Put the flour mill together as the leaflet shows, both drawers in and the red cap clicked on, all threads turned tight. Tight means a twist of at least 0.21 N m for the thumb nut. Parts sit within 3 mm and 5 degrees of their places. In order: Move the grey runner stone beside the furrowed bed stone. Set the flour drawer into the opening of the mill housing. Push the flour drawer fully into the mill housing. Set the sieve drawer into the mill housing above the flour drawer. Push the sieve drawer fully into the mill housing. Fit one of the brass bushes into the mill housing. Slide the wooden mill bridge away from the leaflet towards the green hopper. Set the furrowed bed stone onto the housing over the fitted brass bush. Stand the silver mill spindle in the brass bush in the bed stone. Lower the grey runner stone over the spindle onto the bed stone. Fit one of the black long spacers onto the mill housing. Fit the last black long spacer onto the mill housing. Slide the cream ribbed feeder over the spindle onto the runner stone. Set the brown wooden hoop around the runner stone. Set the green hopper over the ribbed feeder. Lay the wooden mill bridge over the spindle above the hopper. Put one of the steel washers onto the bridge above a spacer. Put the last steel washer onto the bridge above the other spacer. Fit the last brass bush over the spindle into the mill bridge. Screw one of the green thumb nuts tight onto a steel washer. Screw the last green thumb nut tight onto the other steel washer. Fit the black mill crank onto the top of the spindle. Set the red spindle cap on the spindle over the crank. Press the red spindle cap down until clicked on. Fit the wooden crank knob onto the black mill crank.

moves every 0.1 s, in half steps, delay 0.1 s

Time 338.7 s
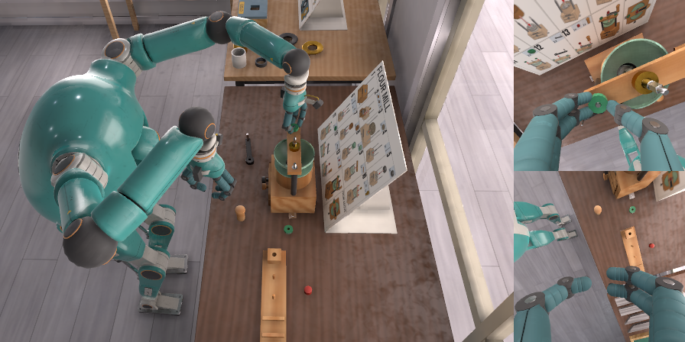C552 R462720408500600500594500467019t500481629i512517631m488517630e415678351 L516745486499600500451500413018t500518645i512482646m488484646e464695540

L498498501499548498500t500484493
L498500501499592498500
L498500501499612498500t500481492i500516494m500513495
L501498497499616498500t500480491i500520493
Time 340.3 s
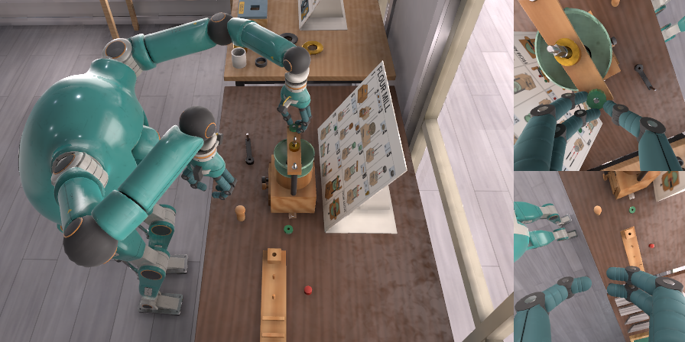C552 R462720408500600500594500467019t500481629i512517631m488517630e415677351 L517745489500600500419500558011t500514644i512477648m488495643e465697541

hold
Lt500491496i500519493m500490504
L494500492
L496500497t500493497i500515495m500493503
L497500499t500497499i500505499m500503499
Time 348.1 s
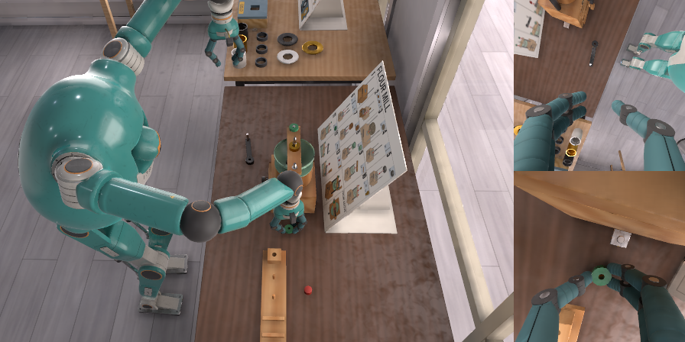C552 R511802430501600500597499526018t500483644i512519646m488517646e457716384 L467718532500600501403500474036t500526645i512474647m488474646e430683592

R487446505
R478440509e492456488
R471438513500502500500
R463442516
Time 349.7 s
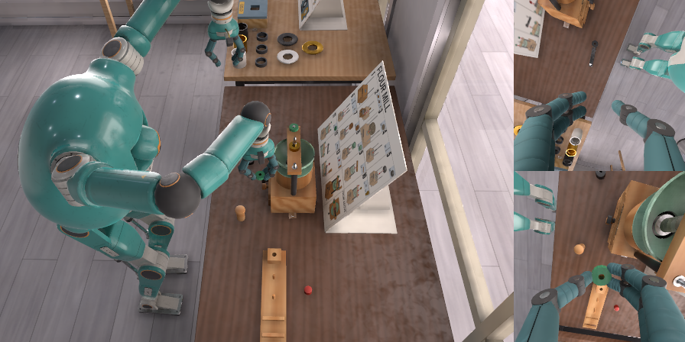C552 R491751446501600500597499523018t500483644i512519646m488517646e450686382 L467718532499600501403500474036t500526645i512474647m488474646e429683593

R531440518 L500498500
R541446515
R552456510
R560464508500502500500
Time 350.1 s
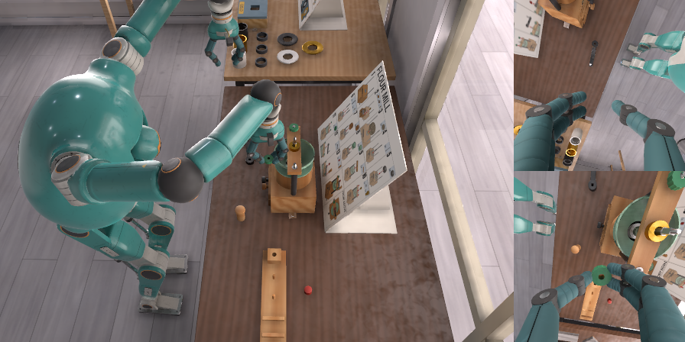C552 R497740449500600500597499523018t500483644i512519646m488517646e451683389 L467718532500600501403500474036t500526645i512474647m488474646e429683592

R563478504t500516494i500485495m500487496
R564490501
R551502499t500518492i500483493m500485494
R535506498t500516493i500486494m500487495
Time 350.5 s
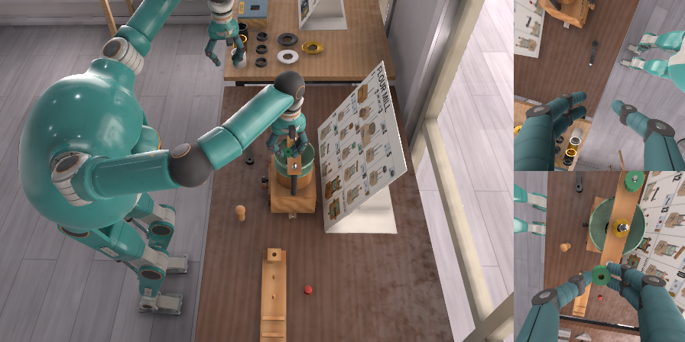C552 R512735450500600500598500522018t500483645i512518646m488517646e455684400 L467718532500600501403500474036t500526645i512474647m488474646e429683592

R519506497t500517493i500485495 L500500500
Ri500486495
hold
hold
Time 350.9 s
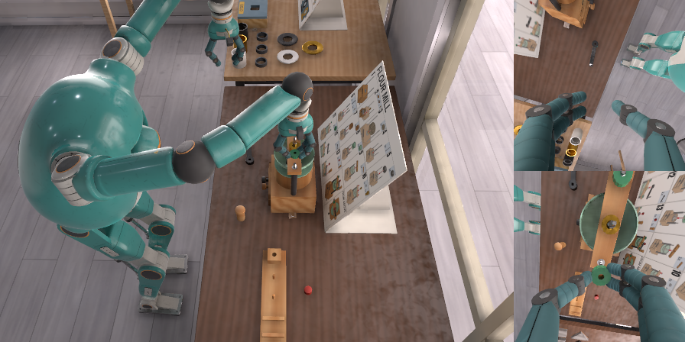C552 R515736450500600500598500522018t500483645i512518646m488517646e456686403 L467718532500600501403500474036t500526645i512474647m488474646e429683592

R501508502
R501514502t500514495i500488496m500490497
R500520500e499504494
R502518499502500499500e501504493
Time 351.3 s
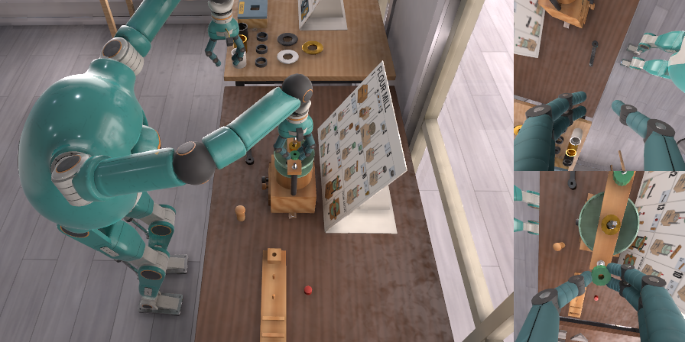C552 R515738450500600500598500522018t500482645i512518646m488517646e457686403 L467718532500600501403500474036t500526645i512474647m488474646e429683593

R502518499m500489496e501506493
R502516499503500501500e502508495
R500516500e500504496
R500516500
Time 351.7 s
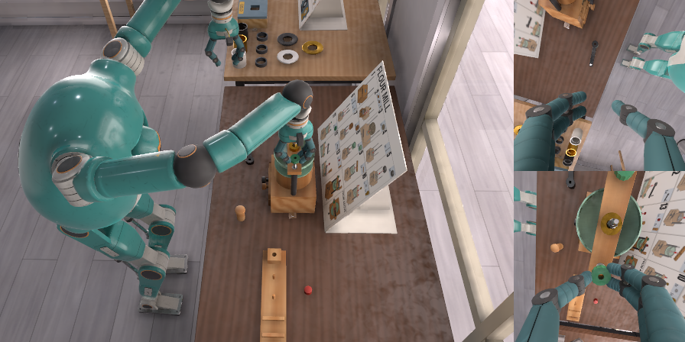C552 R515742450500600501597499522018t500482645i512518646m488517646e457687402 L467718532500600501403500474036t500526645i512474647m488474646e430683592

R500514500
R500514500
R500514500t500513495i500489496m500490496
R500518500t500515494i500487496m500489496
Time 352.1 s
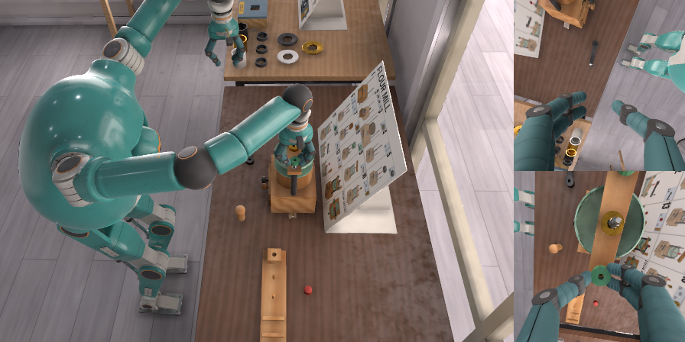C552 R515744450501600502597499522018t500482645i512518646m488517646e457688401 L467718532500600501403500474036t500526645i512474647m488474646e430683592

Rt500518492i500485494m500487495
Rt500516493i500486495m500488496
Rt500518492i500486495m500487495
Rt500520491i500484494m500485494
R500500504500508500500
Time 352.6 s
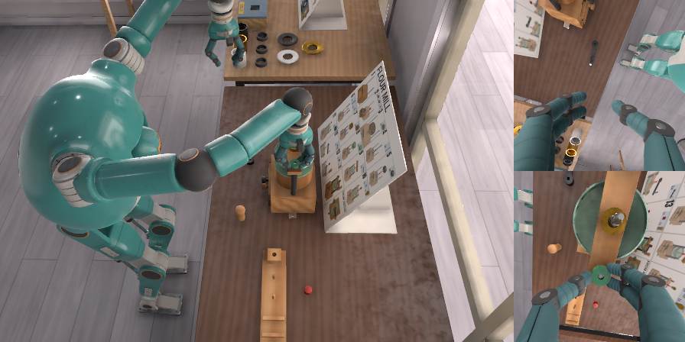C552 R515746450500600501598500522018t500482645i512518646m488517646e457689401 L467718532500600501403500474036t500526645i512474647m488474646e430683592

R500500504500550500500
R500500504500594500500
R501500506500616500500
R503500505500620500500
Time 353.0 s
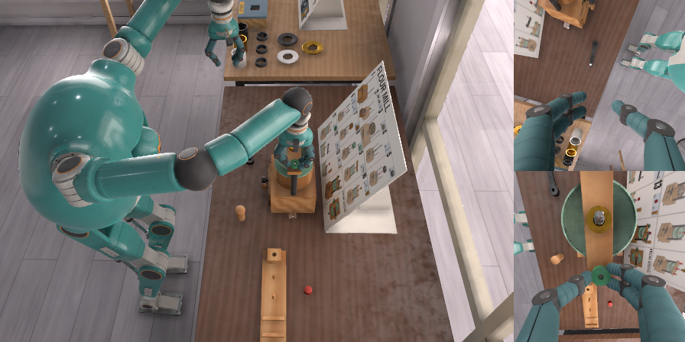C552 R515746450501600501599500487018t500482645i512518646m488517646e457689401 L467718532500600501403500474036t500526645i512474647m488474646e430683592

R503500505500620500500e496486509
R504500504500620500500
R504500504500620500500
R504500504500622500500e497484515
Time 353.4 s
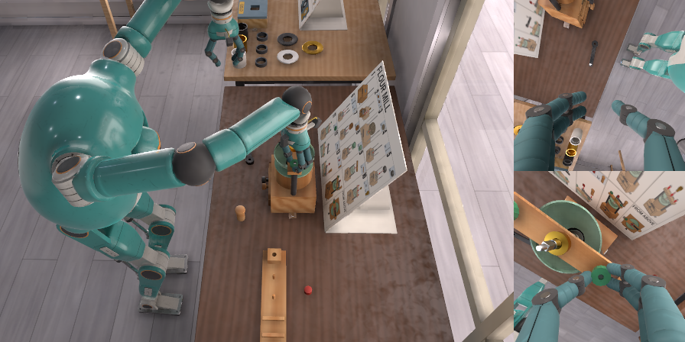C552 R515746450501600500552500415018t500483645i512518646m488517646e457686403 L466718532500600501403500474036t500526645i512474647m488474646e430683592

R505500502500622500500
R505500502500622500500
R505500502500622500500
R506500499500620500500
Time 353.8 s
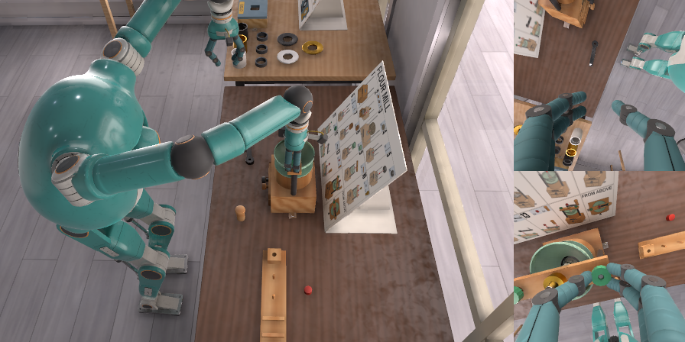C552 R516746451500600500465500406017t500483645i512518646m488517646e456683405 L467718532500600501403500474036t500526645i512474647m488474646e430683592

R505500497499620498500e495482512
R504500498499620498500
R504500498500620500500
R503502496500622500500
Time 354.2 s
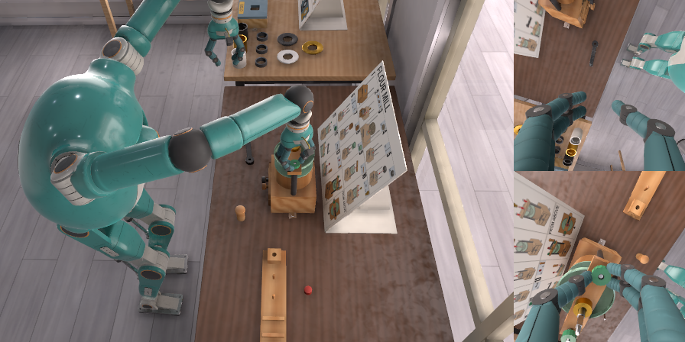C552 R516746450500600499405500468017t500483645i512518646m488517646e455680408 L467718532500600501403500474036t500526645i512474647m488474646e429682593

R501500497500620500500
R501500497500618500500e491482513
R499502498500620500500
R499502498500620500500
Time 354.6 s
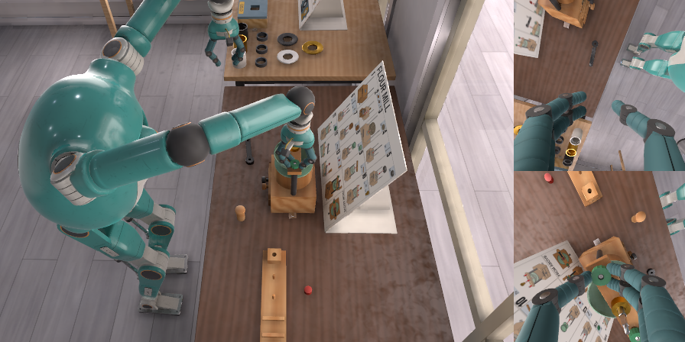C552 R516747450500600500411500545017t500483645i512518646m488517646e454677410 L467718532500600501403500474036t500526645i512474647m488474646e430683592

R497502499501620502500
R497502499501620502500
R496502502500620500500
R496502502500610500500e489480519
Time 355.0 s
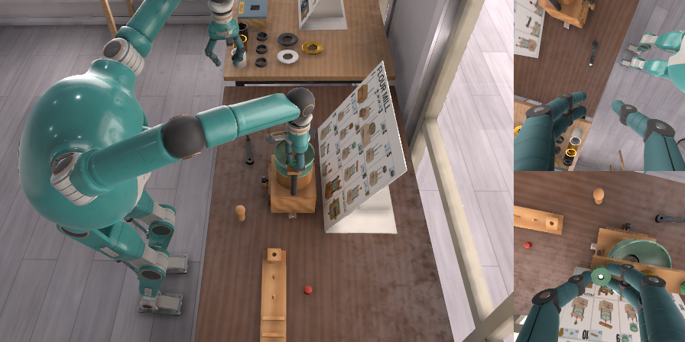C552 R516747449499600501492499600017t500483645i512518646m488517645e452674412 L467718532500600501403500474036t500526645i512474647m488474646e430683592

R496502502501570502500
R499500503500524500500
hold
hold
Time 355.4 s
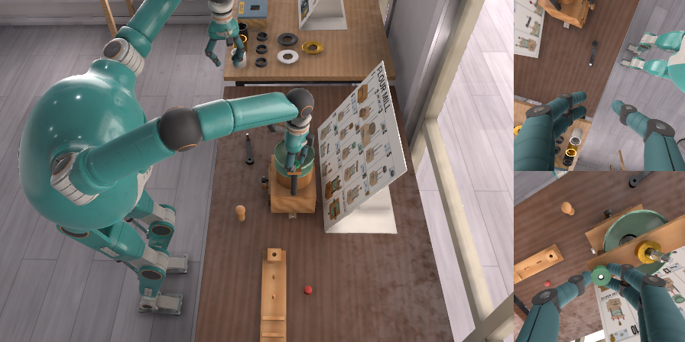C552 R516747449500600501544499590017t500483645i512518646m488516645e450671415 L467718532500600501403500474036t500526645i512474647m488474646e430683592

R499502503t500516493i500487495m500489496
Rt500505498i500496499m500496499
Rt500499500i500501500m500501500
Rt500498500i500502500m500502500
Rt500498500i500504500m500503500
Rt500497500i500505500m500504500
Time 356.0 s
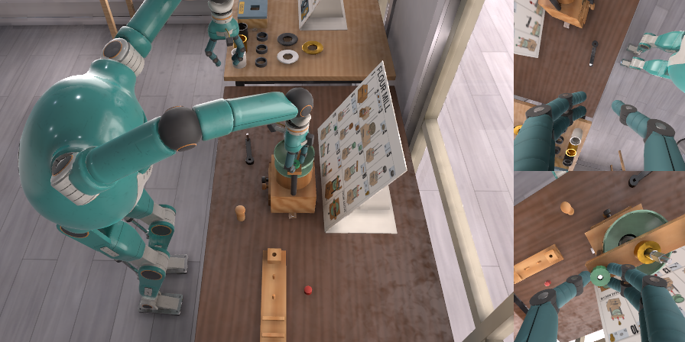C552 R516747450500600501543499590022t500480645i512519646m488519646e450671415 L467718532500600501403500474036t500526645i512474647m488474646e430683592

R500500500t500495500m500505500
Rt500495500
Rt500497500i500501501m500503501
hold
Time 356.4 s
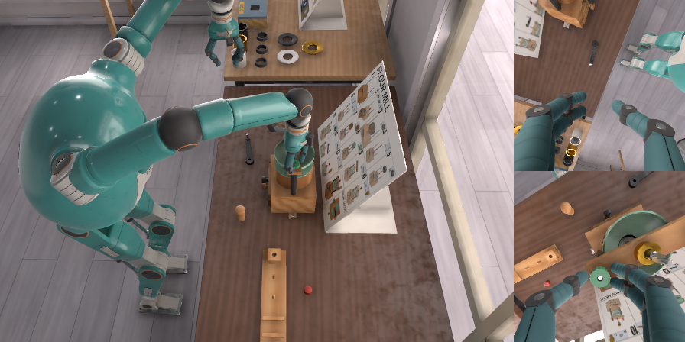C552 R516747450500600501543499590032t500475645i512524646m488523646e450671415 L467718532500600501403500474036t500526645i512474647m488474646e430683592

R500500500500492500500
R500500500500452500500e512516483
R503498501499410498500
R504498500499388498500
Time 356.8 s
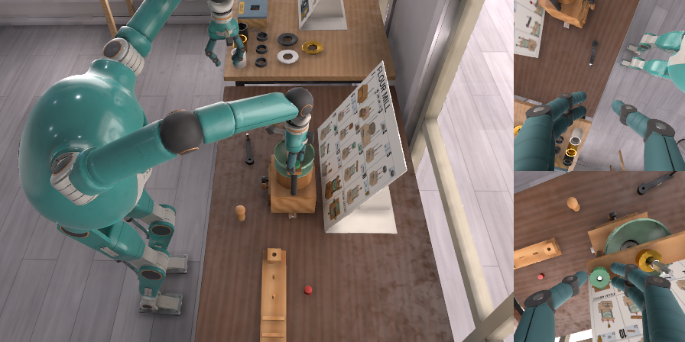C552 R516747450500600501529499596033t500474645i512524647m488525647e451673413 L467718532500600501403500474036t500526645i512474647m488474646e430683592

R503500501499384498500
R501502502500384500500
R500500500500384500500
R502500499499384498500
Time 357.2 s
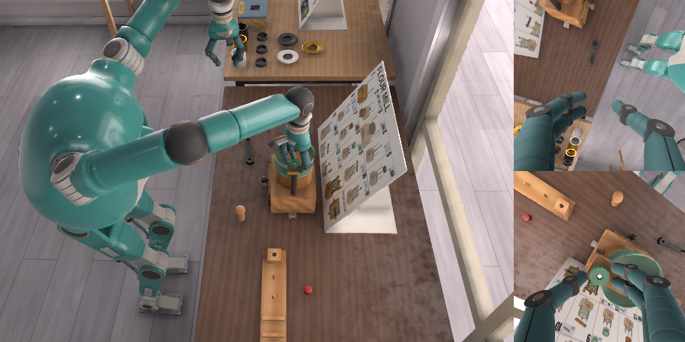C552 R516747450500600500439500579033t500474645i512524647m488525647e453677410 L467718532500600501403500474036t500526645i512474647m488474646e430683592

R501500502499384498500
R500500504500384500500e504512494
R501500502500384500500
R501500502500384500500
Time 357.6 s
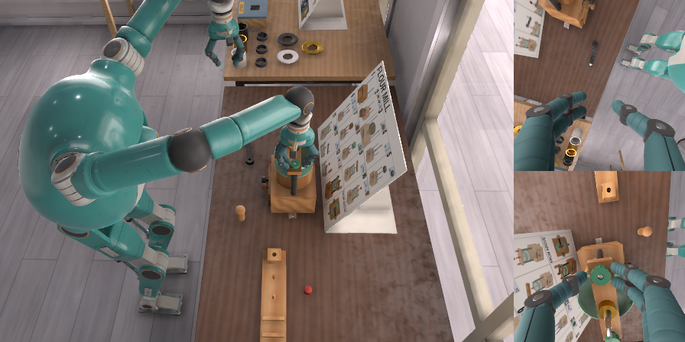C552 R516746450500600500400500504033t500474645i512524647m488525647e455680407 L467718532500600501403500474036t500526645i512474647m488474646e430683592

R500502500500384500500
R498500501500384500500
R499500503500386500500e500506496
R498500501500384500500
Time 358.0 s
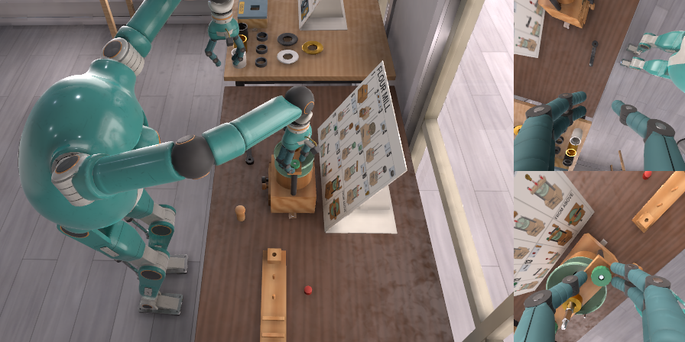C552 R516747451500600500433500426033t500474645i512524647m488525647e456684405 L467718532500600501403500474036t500526645i512474647m488474646e430683592

R498500501500384500500
R498500501500386500500
R498500501500386500500
R497500499502384499500
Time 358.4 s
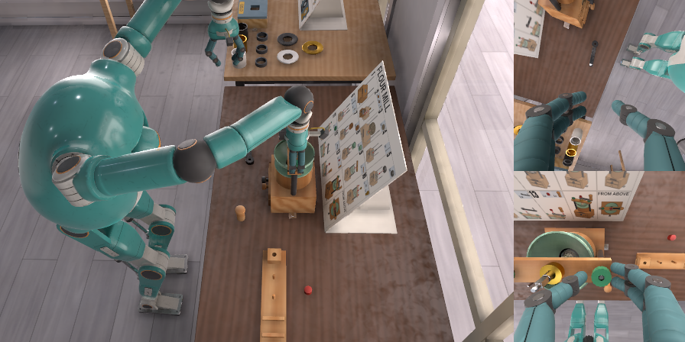C552 R516747451500600500512500401033t500474645i512524647m488525647e457686404 L467718532500600501403500474036t500526645i512474647m488474646e430683592

R497500499502384499500
R499502498500384500500e501504497
R501500497500384500500
R500498500500384500500
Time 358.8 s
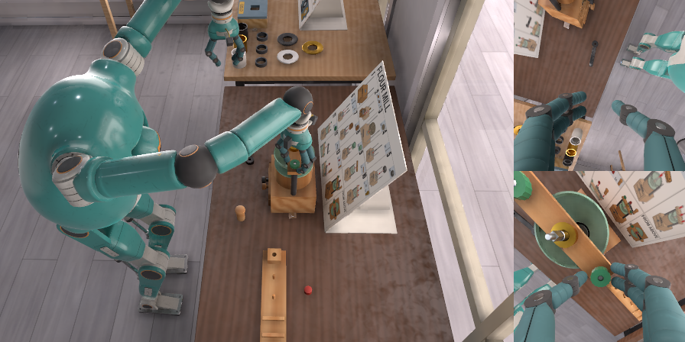C552 R516747450500600500584500446033t500474645i512524647m488525647e457688402 L467718532500600501403500474036t500526645i512474647m488474646e430683592

R499502498500394500500t500504500i500495500m500495500
R499500498500434500500t500510500
R500500500500476500500t500507500i500494500m500495500
R500500500t500505500i500494500m500495500
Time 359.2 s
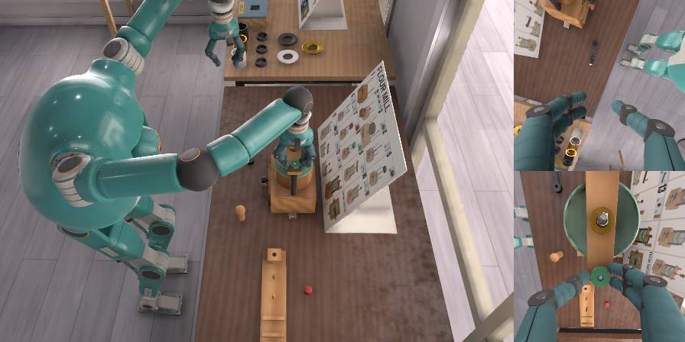C552 R515747450500600500600500505024t500480646i512520647m488521647e458690402 L467718532500600501403500474036t500526645i512474647m488474646e430683592

Rt500499500i500495500m500495500
Rt500506498i500496499m500496499
Rt500516494i500490496m500489496
Rt500524489i500485493m500484493
Rt500521491i500486494m500486494
Rm500485494
Ri500487495
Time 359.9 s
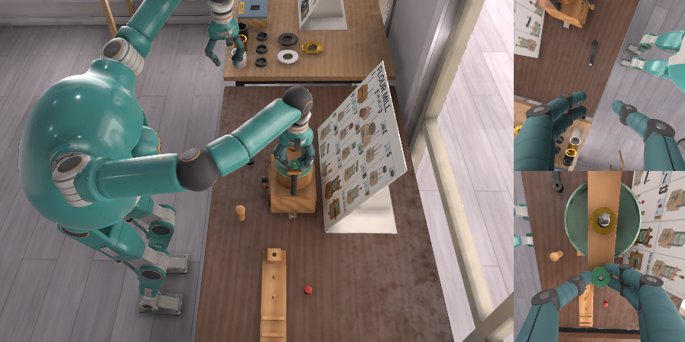C552 R515747450500600500600500505018t500482645i512516646m488518646e458690402 L467718532500600501403500474036t500526645i512474647m488474646e430683592

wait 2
R503500501500548500500
R501500502500598500500
R501500502500614500500
R503500501500618500500e495482507
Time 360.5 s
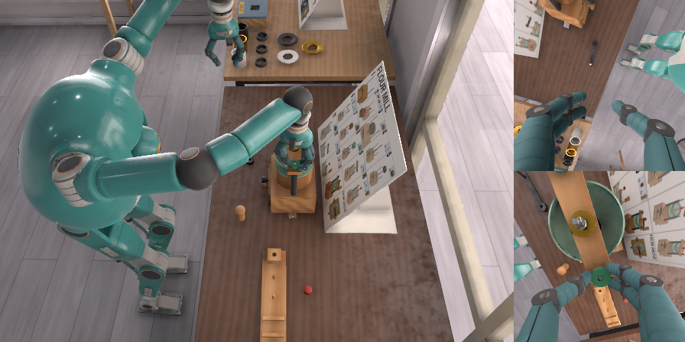C552 R515747450500600500591500460018t500482645i512516646m488518646e458690402 L467718532500600501403500474036t500526645i512474647m488474646e430683592

R503500501500618500500
R501500502500618500500
R501500502500616500500
R501500502500616500500
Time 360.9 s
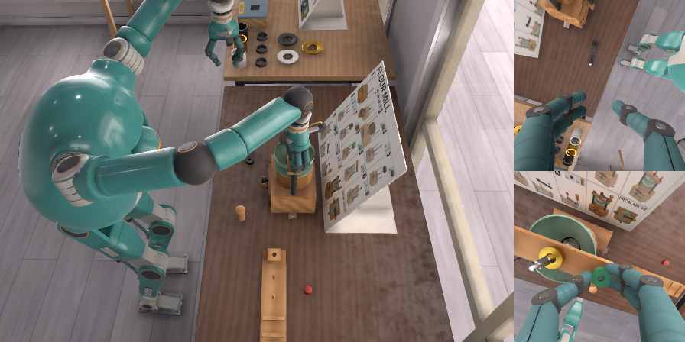C552 R516747451500600500527500404018t500482645i512516646m488518646e457687403 L467718532500600501403500474036t500526645i512474647m488474646e430683592

R501500502500616500500
R500500500500618500500
R500500500501618502500e493482508
R500500500501618502500
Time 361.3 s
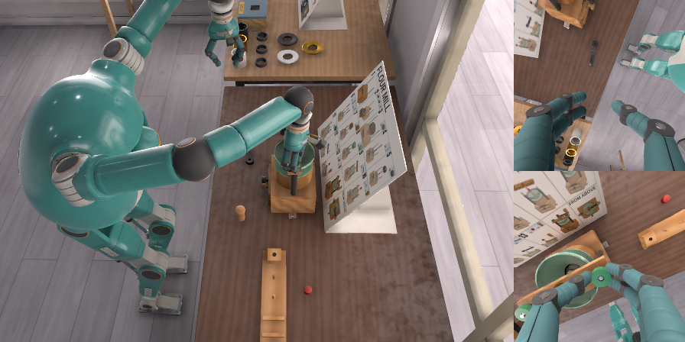C552 R516747450500600500443500418018t500482645i512516646m488518646e456685404 L467718532500600501403500474036t500526645i512474647m488474646e430683592

R500500500500616500500
R500500500500616500500
R500500500500616500500
R500500500500618500500
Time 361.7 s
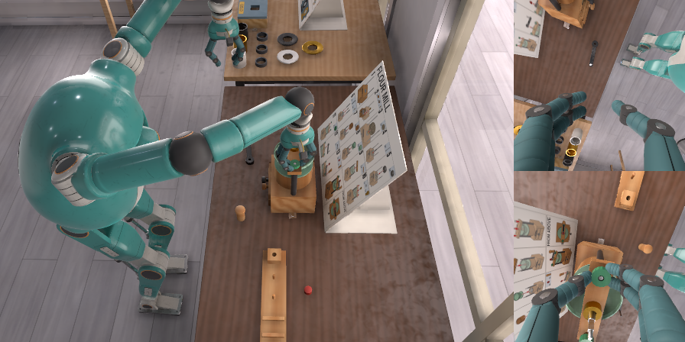C552 R516747450500600500400500491018t500482645i512517646m488518646e455681406 L467718532500600501403500474036t500526645i512474647m488474646e430683592

R501500502500618500500
R499500503500616500500e493480517
R499500503500618500500
R499500503500618500500
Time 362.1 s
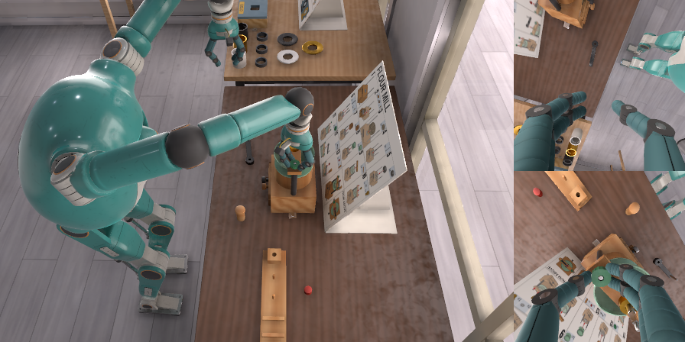C552 R516747449500600500429500571018t500482645i512517646m488518646e454678408 L467718532500600501403500474036t500526645i512474647m488474646e430683592

R499500503501618502500
R499500503500618500500
R499500503500618500500
R499500503500608500500
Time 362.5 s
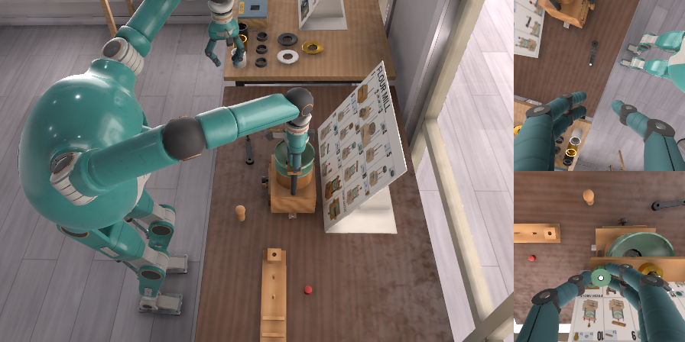C552 R516747449500600500499500600018t500482645i512517646m488518646e452675411 L467718532500600501403500474036t500526645i512474647m488474646e430683592

R501500502500568500500
hold
R503500501502504499500
hold
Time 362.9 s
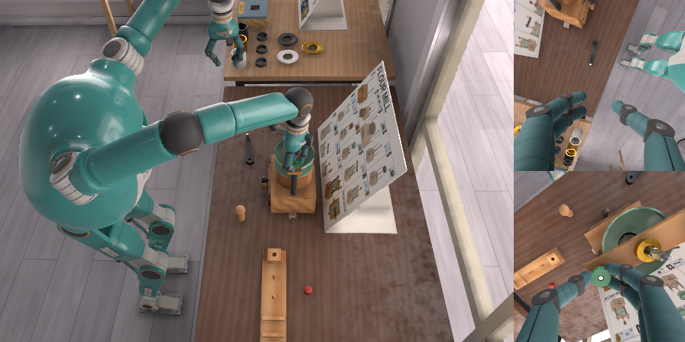C552 R515747450500600500549500587018t500482645i512517646m488518646e451673413 L467718532500600501403500474036t500526645i512474647m488474646e430683593

hold
Rt500515494i500489496m500489496
Rt500505498i500496499m500496499
Rt500499500i500501500m500501500
Rt500498500i500502500m500502500
Rt500498500i500504500m500504500
Rt500497500i500505500m500504500
Rt500495500i500506500m500504500
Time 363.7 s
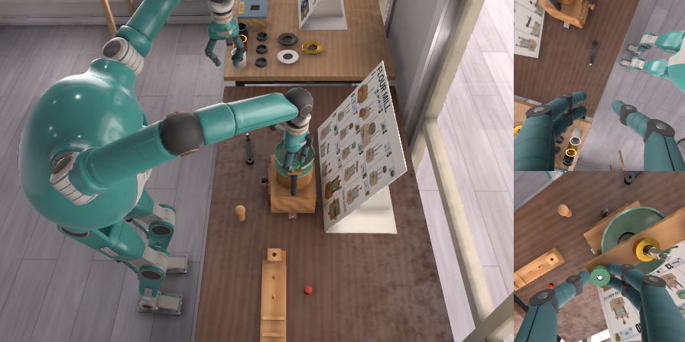C552 R516747450500600501549499587025t500478646i512520647m488521646e451673413 L467718532500600501403500474036t500526645i512474647m488474646e430683593

Rt500496500i500504500
Rt500498500
Rm500501500
R500500500500492500500
R500500500500450500500
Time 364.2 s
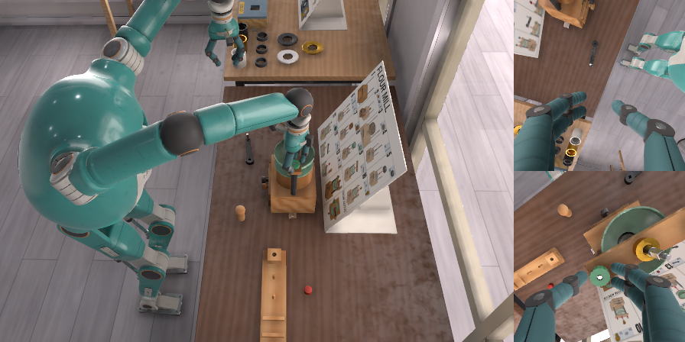C552 R516747450500600501549499587033t500474646i512524647m488524646e451673413 L467718532500600501403500474036t500526645i512474647m488474646e430683593

R500500500500406500500e505510493
R502500499499384498500
R503498501499382498500
R503496501500382500500
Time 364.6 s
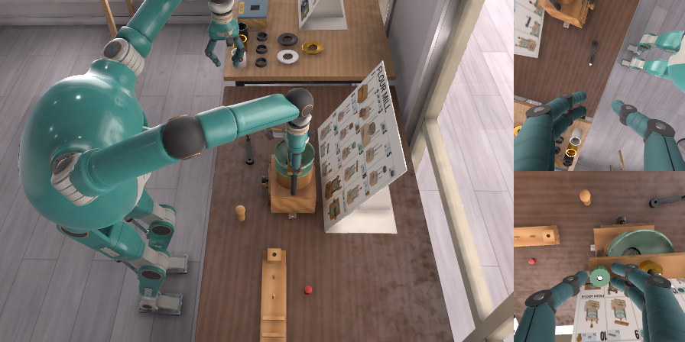C552 R516747450500600500493500600033t500474646i512524647m488524646e452675411 L467718532499600501403500474036t500526645i512474647m488474646e430683592

R500502500500380500500
R501502502500380500500
R501500502499380498500e506510495
R501500502499380498500
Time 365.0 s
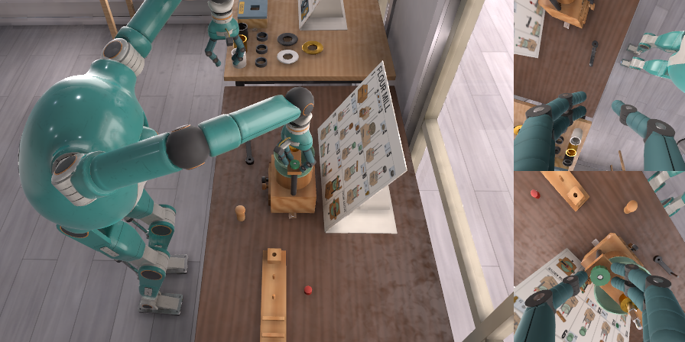C552 R516747450500600500418500557033t500474646i512524647m488524646e454679408 L467718532500600501403500474036t500526645i512474647m488474646e430683592

R499500503500380500500
R500506500500382500500
R501498502502382499500
R499498503500380500500
